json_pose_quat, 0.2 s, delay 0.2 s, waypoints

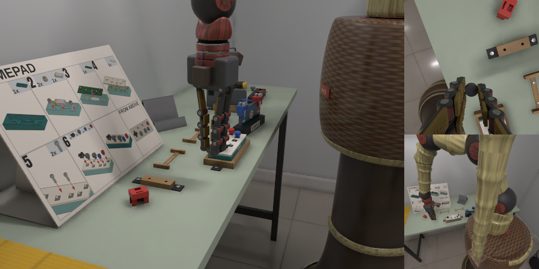R 524 232 100, 0 1 -100, 78 -63 0, 20. Base. Camera 587 939 382, -6 -94 -35, -100 6 0
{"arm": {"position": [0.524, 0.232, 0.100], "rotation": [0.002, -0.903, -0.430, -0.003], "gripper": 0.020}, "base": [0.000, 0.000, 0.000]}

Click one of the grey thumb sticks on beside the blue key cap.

{"arm": {"position": [0.477, 0.115, 0.100], "rotation": [0.001, -0.904, -0.428, 0.002], "gripper": 0.000}, "base": [0.000, -0.001, 0.000]}
